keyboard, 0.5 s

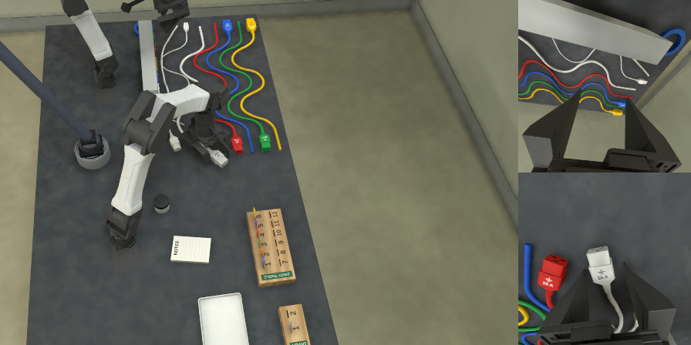R -29 1361 944, 3 100 -2, -70 0 -72, 60. L -214 1181 1336, 23 97 12, -23 -7 97, 75. Camera 1379, 6 83 55, 100 -8 0

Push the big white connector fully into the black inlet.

R> d1 f1 w2 x11
